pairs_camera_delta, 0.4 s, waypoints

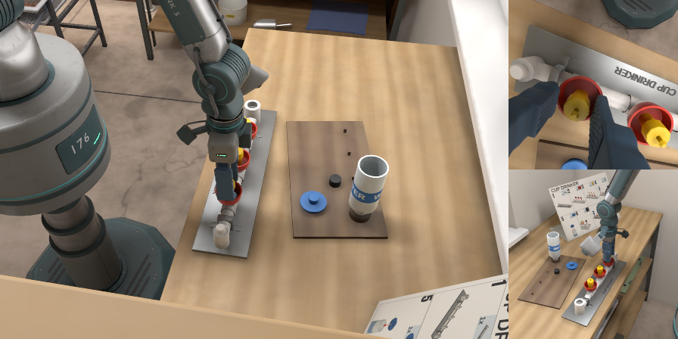R -49 16 918, 1 67 74, 9 -74 67, 37. Base. Camera 795, 0 -66 -75

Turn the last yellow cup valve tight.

position x=-14 y=+4 z=-3 rotation rx=-0.1 ry=-35.7 rz=-39.7 | base forward=+0 left=+0 turn_left=+0.0
